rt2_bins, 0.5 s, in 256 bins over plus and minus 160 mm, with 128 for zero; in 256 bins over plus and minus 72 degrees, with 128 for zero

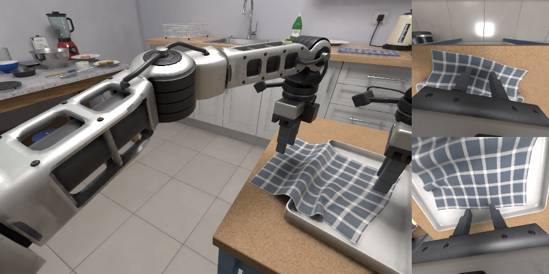R 526 -122 63, 0 0 -100, 97 -25 0, 40. L 581 62 52, 0 0 -100, 96 -28 0, 41. Base. Head 28 31. Camera 120 42 327, 76 40 -52, 47 -88 0

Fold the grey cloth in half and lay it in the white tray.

0 129 129 122 128 128 125 163 128 128 128 128 128 128 161 128 128 128 128 128
